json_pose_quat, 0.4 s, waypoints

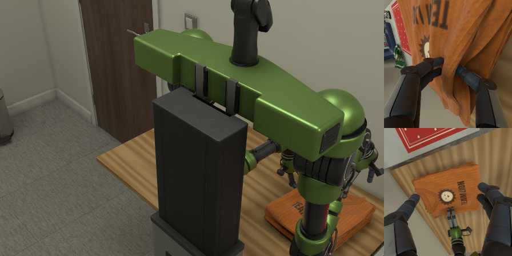R 461 -160 1067, 0 0 -100, -97 23 0, 110, tips 0 -64 145, 12 63 147, -12 63 147. L 509 46 872, -4 -69 -72, 4 72 -70, 17, tips 0 18 145, 12 -16 147, -12 -17 147. Base. Camera -716 -625 2109, 56 60 -58, 73 -68 0
{"right": {"position": [0.461, -0.160, 1.067], "rotation": [0.001, 0.622, -0.783, 0.001], "gripper": 0.110, "thumb": [0.000, -0.064, 0.145], "index": [0.012, 0.063, 0.147], "middle": [-0.012, 0.063, 0.147]}, "left": {"position": [0.509, 0.046, 0.872], "rotation": [0.009, -0.024, -0.927, 0.375], "gripper": 0.017, "thumb": [0.000, 0.018, 0.145], "index": [0.012, -0.016, 0.147], "middle": [-0.012, -0.017, 0.147]}, "base": [0.000, 0.000, 0.000]}

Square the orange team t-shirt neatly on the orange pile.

{"right": {"thumb": [0.000, -0.064, 0.146], "index": [0.012, 0.062, 0.147]}, "left": {"position": [0.509, 0.051, 0.867], "gripper": 0.000, "thumb": [0.000, 0.012, 0.145], "index": [0.012, -0.008, 0.147], "middle": [-0.012, -0.009, 0.147]}}
